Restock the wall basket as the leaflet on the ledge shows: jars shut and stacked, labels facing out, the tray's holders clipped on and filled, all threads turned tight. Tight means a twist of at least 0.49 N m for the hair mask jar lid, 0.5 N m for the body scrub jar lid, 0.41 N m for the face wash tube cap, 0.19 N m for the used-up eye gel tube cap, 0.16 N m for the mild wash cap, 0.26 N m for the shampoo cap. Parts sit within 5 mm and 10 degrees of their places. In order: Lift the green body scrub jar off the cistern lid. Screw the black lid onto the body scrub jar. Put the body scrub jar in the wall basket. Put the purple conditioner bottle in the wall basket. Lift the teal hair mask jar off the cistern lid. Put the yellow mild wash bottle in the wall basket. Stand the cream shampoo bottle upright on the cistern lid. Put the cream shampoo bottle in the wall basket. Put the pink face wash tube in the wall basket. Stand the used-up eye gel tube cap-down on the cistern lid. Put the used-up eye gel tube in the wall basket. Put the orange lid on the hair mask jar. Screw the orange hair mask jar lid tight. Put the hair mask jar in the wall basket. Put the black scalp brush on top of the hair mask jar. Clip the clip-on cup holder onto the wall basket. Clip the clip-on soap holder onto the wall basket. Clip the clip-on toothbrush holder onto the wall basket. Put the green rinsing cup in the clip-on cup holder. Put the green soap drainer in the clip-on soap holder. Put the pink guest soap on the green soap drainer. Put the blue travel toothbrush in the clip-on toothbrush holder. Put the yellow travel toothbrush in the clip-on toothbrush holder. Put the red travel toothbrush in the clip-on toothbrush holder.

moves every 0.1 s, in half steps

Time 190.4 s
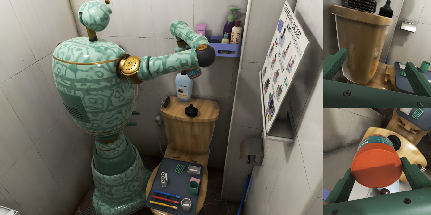C536 R530638540527596500411526463082e534594472 L438743558599500487487500401106e347687538

R543416487537562511500
R539414488534562512500
R539412488533560514500
R538410492532562513500
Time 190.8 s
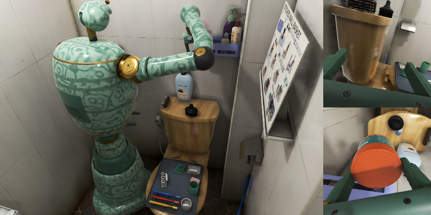C536 R539619537521597514403519514082e532593462 L438743558599500487487500401106e347687538

R537412496529564515500
R537412502527564514500
R538414511523566513500
R540422522519566514500
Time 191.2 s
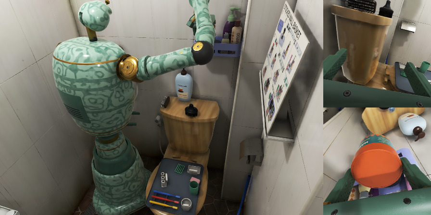C536 R546603538520596522417505555082e530587463 L438743558599500487487501401106e347687538

R544434542511568512500
R551450562504566509500
R549478576493554509500
R542502577488536507500
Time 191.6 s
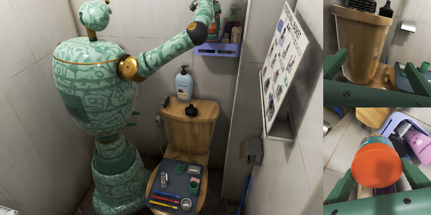C536 R557593552520597513454498589082e527573479 L438743558599500487487500401106e347687538

R529512558488520505500
R515510535493508502500
R506504514
R501502504
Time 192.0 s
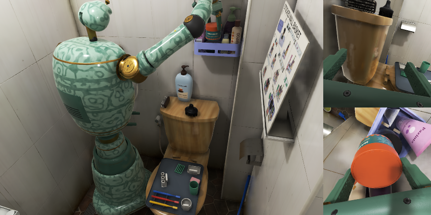C536 R561595559519598507459501591082e525571493 L438743558599500487487500401106e347687538

R498500501500500500500
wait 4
R499498498
hold
hold
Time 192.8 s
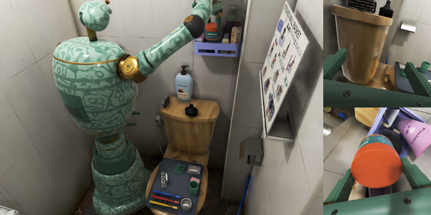C536 R560595559519598507459501591082e526571493 L438743558599500487487500401106e347687538

hold
R502500515500502500500
R508504529498502501500
R510516538498504501500
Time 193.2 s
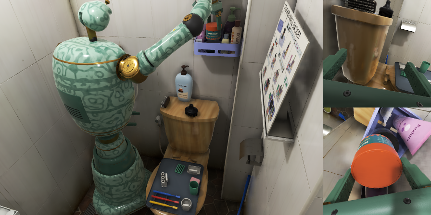C536 R561596562518598506460501592082e525571497 L438743558599500487487501401106e347687538

R510526536498504501500
R507528521
R502524507
R498520499
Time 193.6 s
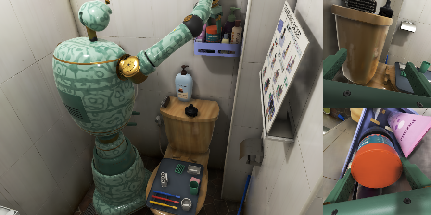C536 R563602567518598505462502592082e525573502 L438743558599500487487500401106e347687538

R499516498
R498508499
R498502499
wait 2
R500498500500500500500
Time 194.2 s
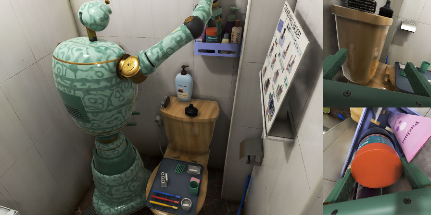C536 R563604567518598505462502592082e526574501 L438743558599500487487500401106e347687538

hold
hold
hold
R498500499500500500510
R498500499500500500506
